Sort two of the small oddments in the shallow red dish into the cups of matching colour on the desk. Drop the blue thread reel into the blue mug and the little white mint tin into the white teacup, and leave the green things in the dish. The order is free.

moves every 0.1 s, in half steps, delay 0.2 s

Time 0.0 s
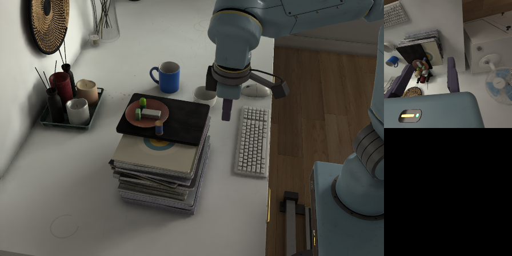C543 R522638407500600500484500401072e600585427

hold
B500496500
B500484500
B500469500
B500456500
B500448500
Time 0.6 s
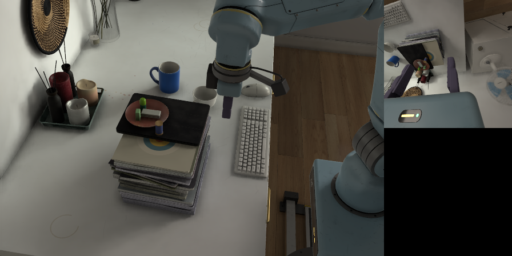C543 R522638411500600500484500401072e601585430

B500445500
B500447500
B500454500
B500466500
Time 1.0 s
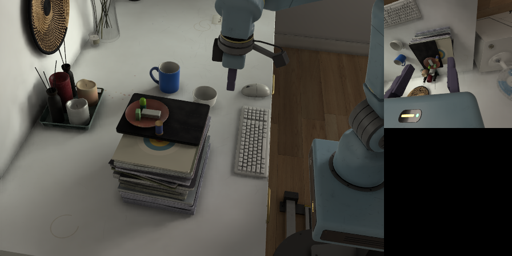C543 R526638434500600500484500401072e604585451

B500480500
hold
hold
R486516503500506500462 B500500500
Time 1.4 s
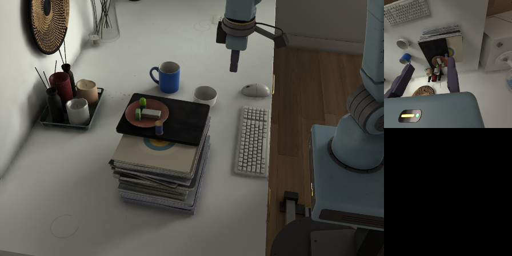C543 R528638447500600500484500401072e607585467

R468532514500512500500
R449552522500518500500
R438564521500524500500
R432572525500526500500
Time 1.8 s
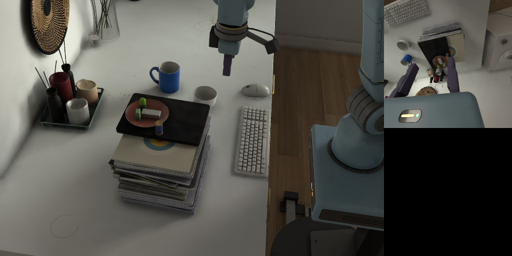C543 R521644449500600500476500403049e601587466

R428574530500526500500
R427576527500528500500
R428574525500528500500
R430572526500526500500
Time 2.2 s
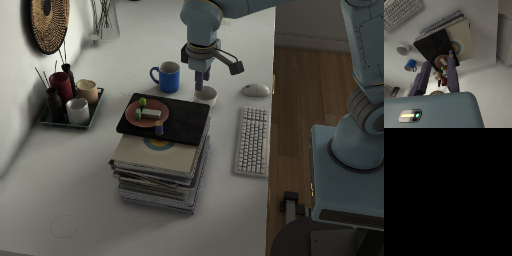C543 R506661455500600500457500410034e585593465

R429574528502526501500
R430574526502526501500
R434570526499526502500
R448554519499520502500
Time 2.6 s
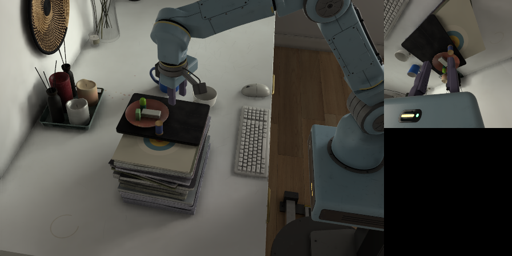C543 R492675460501600501442501419034e572600464

R467534512500512500500
R485516504500506500500
hold
R500498500
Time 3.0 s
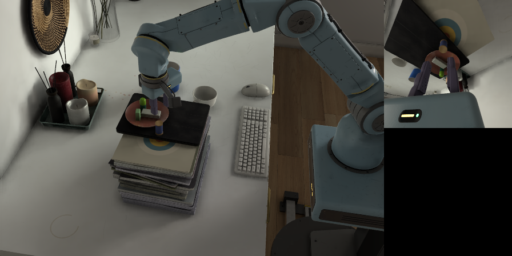C543 R482685464501600500432501427034e560610464

hold
R500504500
R500518500
R499536502
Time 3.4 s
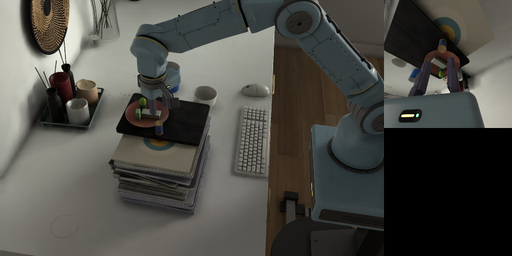C543 R482686464500600500431500427034e560610464

R497546501
R499546502499500502500
R501538503
R501530503
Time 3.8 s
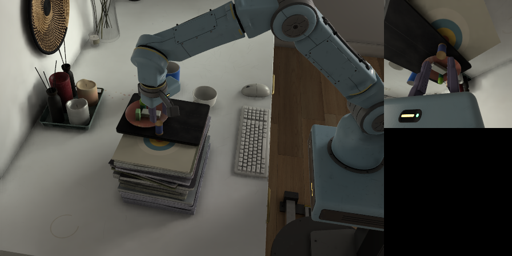C543 R482693464500600500431500427034e558612464

R501526503
R504522502
R502512501
R500504500
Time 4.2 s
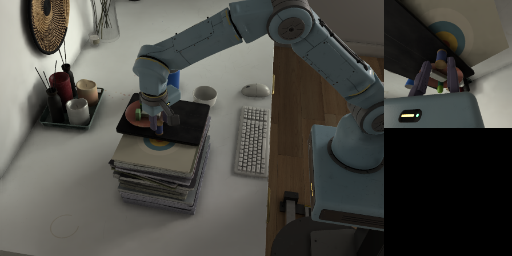C543 R482700465500600500431500427034e556614464

hold
R500500500500500500466
hold
hold
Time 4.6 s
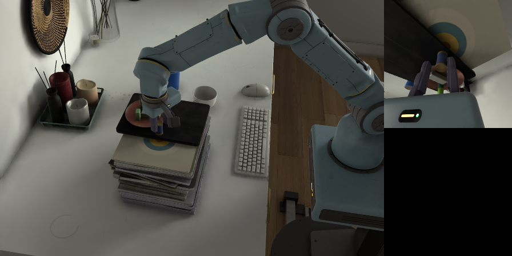C543 R482701465500600500431500427034e556614464

hold
hold
hold
hold
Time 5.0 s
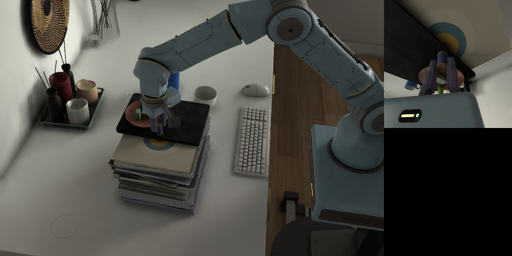C543 R482701465500600500431500427020e556614464

hold
R500476500
R500450500
R500422504
R500412515
R502434551501496498500
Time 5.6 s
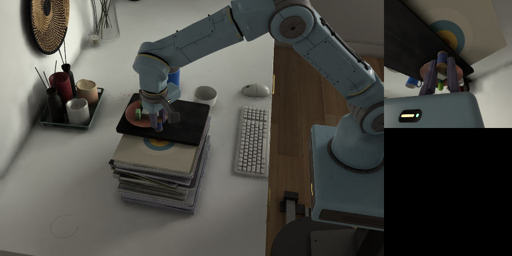C543 R482696465499600500431499427020e557613465

R503474584501492498500
R501502603500492500500
R505514609500492500500
R505520609500492500500
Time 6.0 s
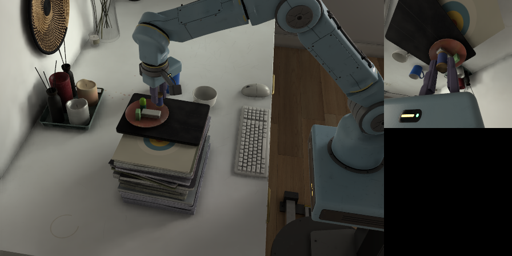C543 R483682475500600500433500425020e561609470

R503520608500492500500
R503518608502492501500
R503520608502492501500
R503520608500492500500
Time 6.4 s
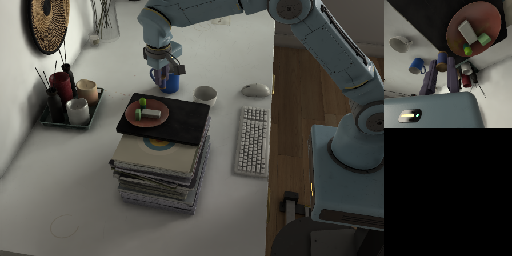C543 R484686502500600500439500421020e559612484

R503518608499492502500
R504520606499492502500
R504518606502492501500
R502520610502492501500
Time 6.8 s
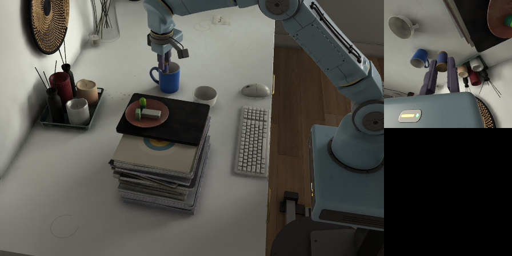C543 R485690523500600500443500418020e557616494

R503520608500492500500
R503520608500490500500
R503522608502488501500
R503534599502490501500
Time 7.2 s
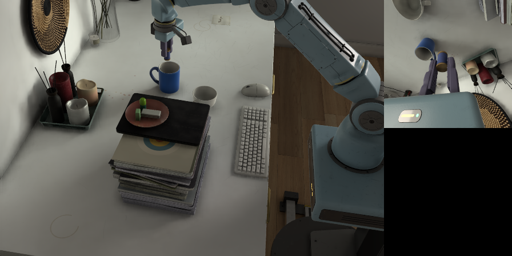C543 R485694546500600500449500414020e555624508

R504550591500494500500
R502572571
R501582548
R498572525
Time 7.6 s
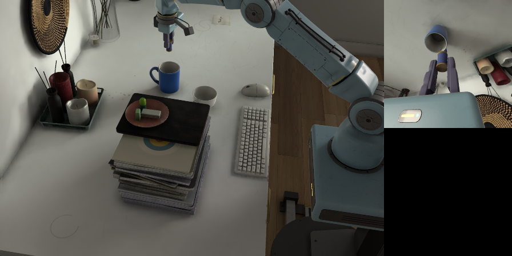C543 R487704571500600501455500411020e552643524

R500554511
R501526503
hold
hold
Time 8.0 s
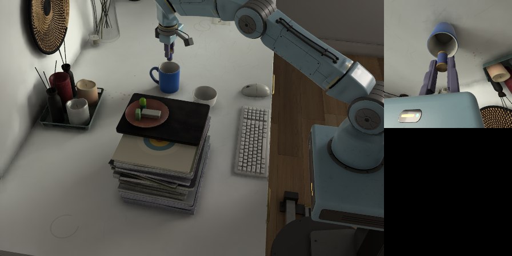C543 R486717576500600501455500411020e550650527

hold
hold
R501516498499498502500
R503534499
R502552501
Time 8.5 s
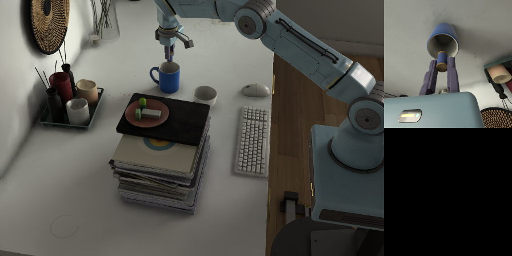C543 R487718576499600501455500410020e550650528

R500562500
R500566500
R500560500
R500548500
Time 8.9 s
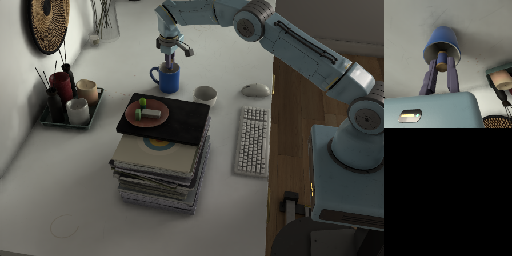C543 R487728576499600500456500410020e550654529

R500534500
R500526500
R500522500
hold
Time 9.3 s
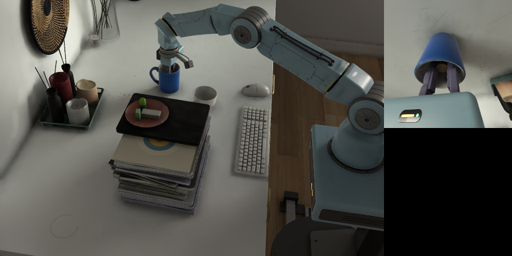C543 R487739576499600500456500410020e548660530

R500504500500500500510
R500500500500500500508
hold
hold
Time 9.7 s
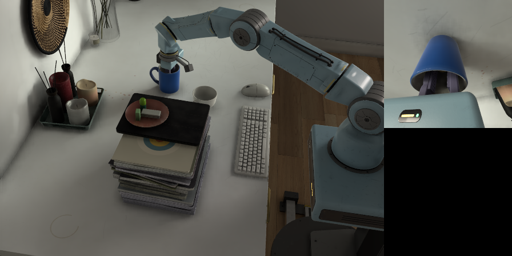C543 R487742576499600500456500410027e548662530

hold
hold
R500480500
R500454500
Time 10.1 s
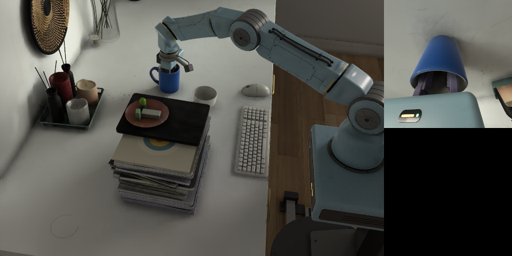C543 R487742576499600500456500410028e548662530

R500426500
R500410500
R499402497
R498398490
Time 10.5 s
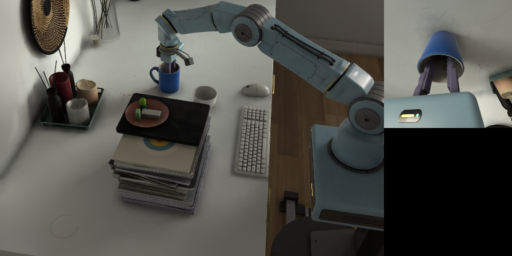C543 R487733576499600500456500410028e549656529

R496402479
R495408465
R495420446
R494430428500498500506
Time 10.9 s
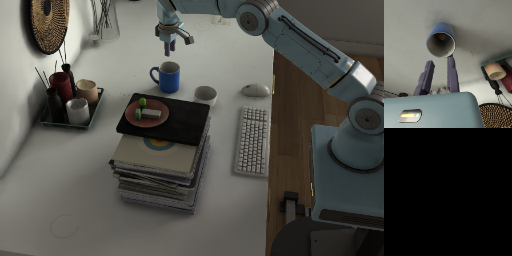C543 R486711574499600501456500410028e551645526

R493448412501492498500
R491466406501488498500
R489480399498488499500
R492488398498490499500
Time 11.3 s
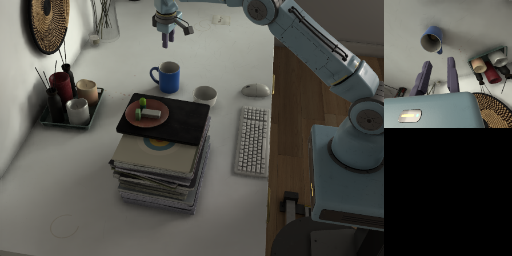C543 R485696559499600501458500409034e553631515

R490492398500492500500
R490494398500492500500
R491494400501492498500
R491494400501492498500
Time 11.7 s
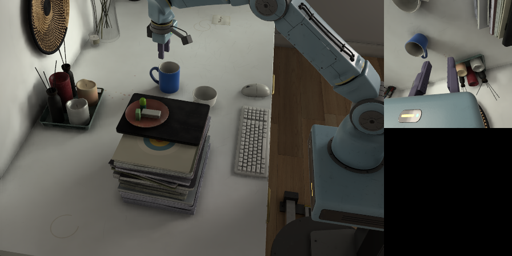C543 R483693536499600500465500406034e555622503

R489494395500492500500
R490494398498494499500
R490494398498494499500
R491494396500492500500
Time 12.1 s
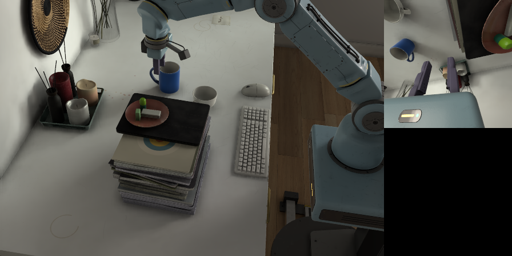C543 R480691511500600501472501404034e555616489

R492494403500492500500
R491494411500494500500
R494496430500496500500
R497498451500496500500
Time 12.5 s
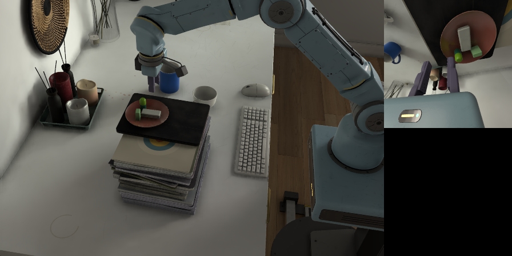C543 R478690489500600500477500403034e555615478

R498498475
hold
hold
hold
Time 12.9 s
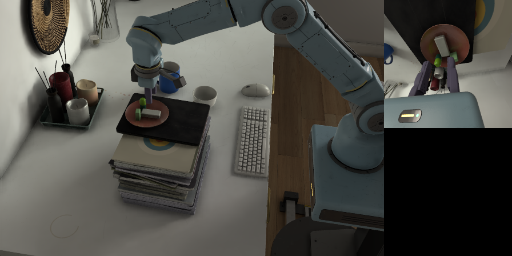C543 R477689480500600501479501402034e555615475

hold
R502520501498496499500
R504538502498494499500
R504546502500494500500
R504544500500494500500
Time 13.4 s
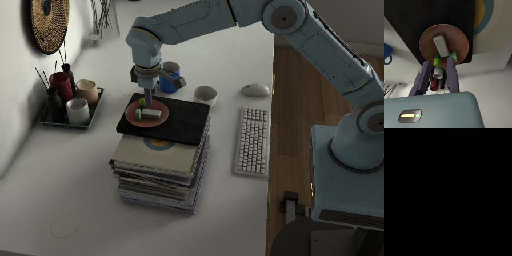C543 R478692480500600500481500402034e554616476

R502536501
R501530503500498500500
R501524503
R501522503
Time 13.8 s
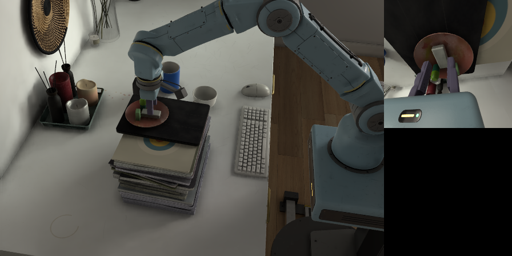C543 R478700480500600500484500401034e553617476

R501514503
hold
R500502500
R500502500500500500467
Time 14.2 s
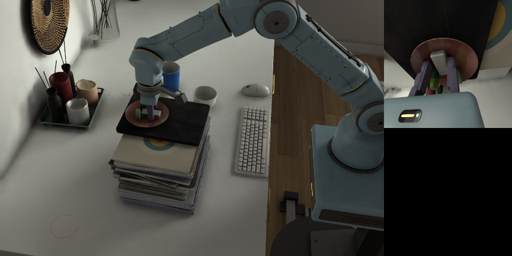C543 R478704481500600500485500401034e552619477

hold
hold
hold
hold
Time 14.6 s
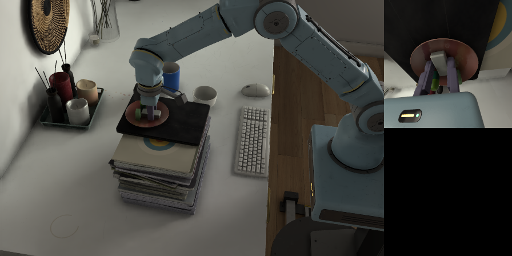C543 R478705481500600500485500401023e552619477

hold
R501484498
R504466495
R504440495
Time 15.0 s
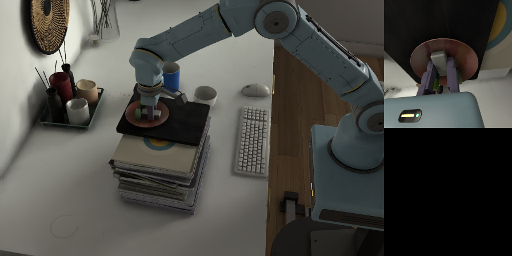C543 R478704481500600500485500401023e552618477

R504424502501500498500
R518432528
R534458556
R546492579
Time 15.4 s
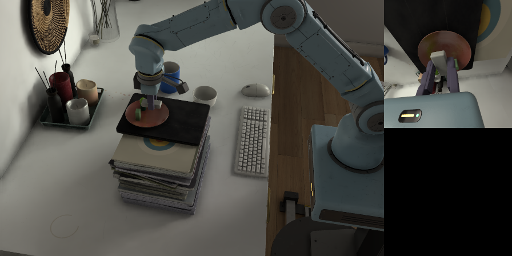C543 R479693480500600500485500401024e555614476

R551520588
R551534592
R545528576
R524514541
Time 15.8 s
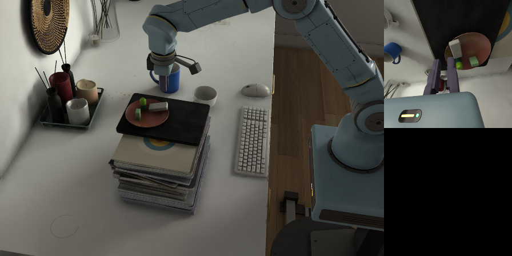C543 R488690496501600500485500401008e562608483

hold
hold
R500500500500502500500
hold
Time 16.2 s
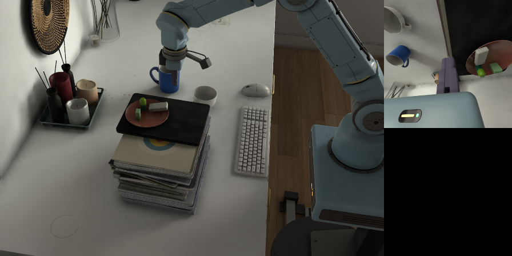C543 R494693506501600500485500401000e565607488

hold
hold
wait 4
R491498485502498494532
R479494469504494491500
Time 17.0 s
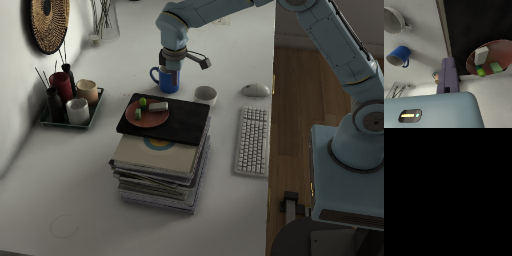C543 R494693506501600500484500401000e565607488

R466492448506492485500
R458488436509492480500
R452488429512490477500
R455488433511490479500
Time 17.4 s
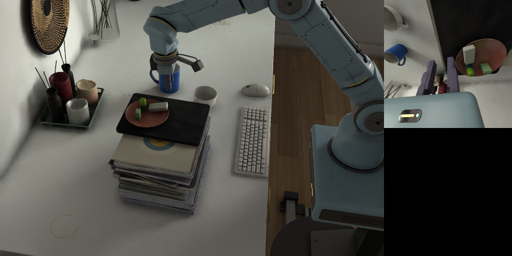C543 R489692498509600504488505401030e560610484

R466490448507492483500
R478494466505494489500
R489498484
hold
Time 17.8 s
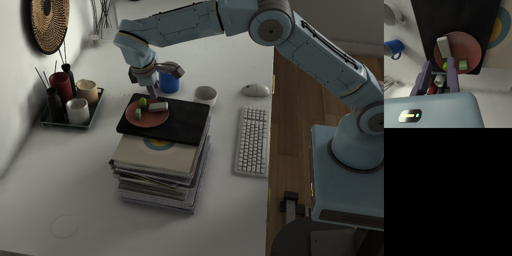C543 R480689485523597512496513401032e549622475

hold
hold
hold
R503516503498502499500
R508534506
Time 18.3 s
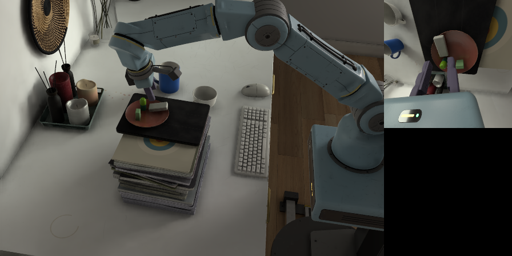C543 R479689483524596513497514401032e547624473

R509542508499502497500
R508538506498504499500
R508534506498502499500
R508526506
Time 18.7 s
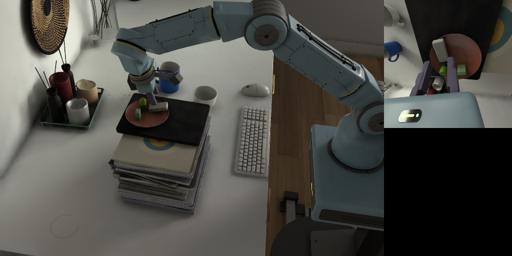C543 R481696485525596511495513401032e546625474

R507522505
R505520504
R503514503
hold
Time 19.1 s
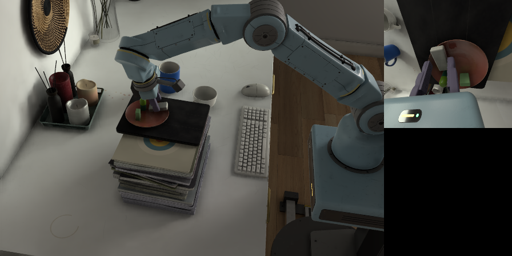C543 R482701486525596510495512401032e546626475

hold
R500500500500500500468
hold
hold
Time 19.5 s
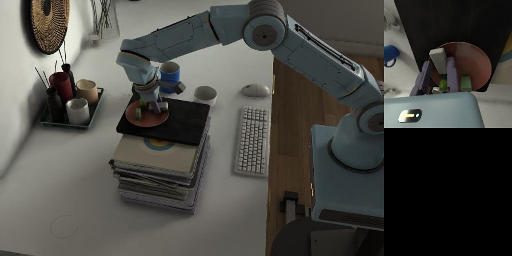C543 R483703486525596510495512401032e546626475

hold
hold
hold
hold
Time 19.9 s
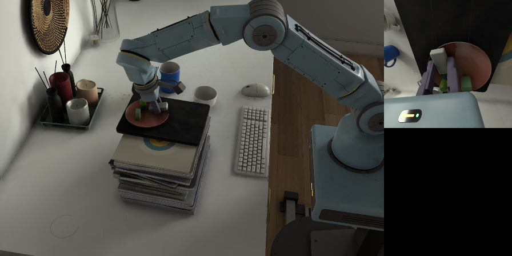C543 R483703486525596510495512401023e546626475

hold
R503490499499500502500
R504476500498500504500
R502454501494502513500
R499438502490502522500
R504428511487502529500
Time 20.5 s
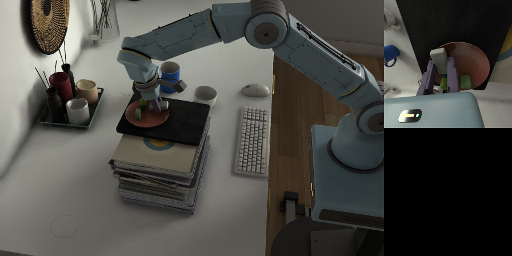C543 R483700486524597510495511401023e547624475

R513432525488502532500
R529468554493504521500
R543512577496504509500
R548536591
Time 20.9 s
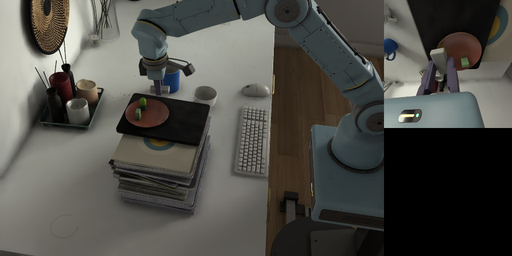C543 R485685490502600501492501400023e562608482

R550536590500502500500
R551538588501504498500
R549538589500504500500
R550536590500504500500
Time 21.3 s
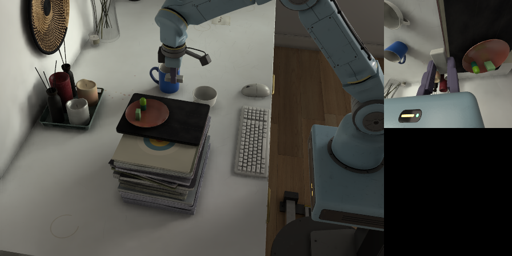C543 R495691507500600500490500401023e566606489

R550538590
R551540588500504500500
R549542587500506500500
R547554584
